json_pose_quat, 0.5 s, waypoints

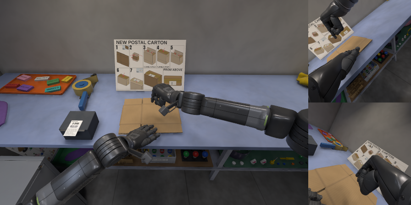R 627 -15 920, 39 37 -84, 73 44 53, 0, tips 21 44 80, 17 47 124, 6 43 74, -10 40 66, -22 39 60. L 440 19 815, 6 -20 -98, -91 39 -14, 28, tips 55 -104 74, 26 -141 101, 5 -153 102, -18 -145 98, -39 -120 89. Base. Head -2 37. Camera 112 -3 1360, 75 -2 -66, -3 -100 0
{"right": {"position": [0.627, -0.015, 0.920], "rotation": [0.084, 0.459, 0.843, 0.266], "gripper": 0.000, "thumb": [0.021, 0.044, 0.080], "index": [0.017, 0.047, 0.124], "middle": [0.006, 0.043, 0.074], "ring": [-0.010, 0.040, 0.066], "little": [-0.022, 0.039, 0.060]}, "left": {"position": [0.440, 0.019, 0.815], "rotation": [0.028, 0.543, -0.834, 0.099], "gripper": 0.028, "thumb": [0.055, -0.104, 0.074], "index": [0.026, -0.141, 0.101], "middle": [0.005, -0.153, 0.102], "ring": [-0.018, -0.145, 0.098], "little": [-0.039, -0.120, 0.089]}, "base": [0.000, 0.000, 0.000], "head": [-0.031, 0.653]}

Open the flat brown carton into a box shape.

{"right": {"position": [0.634, -0.020, 0.866], "rotation": [-0.176, 0.670, 0.692, 0.202], "index": [0.017, 0.048, 0.125]}, "left": {"gripper": 0.029, "thumb": [0.056, -0.103, 0.074], "index": [0.027, -0.143, 0.097], "little": [-0.040, -0.123, 0.085]}}
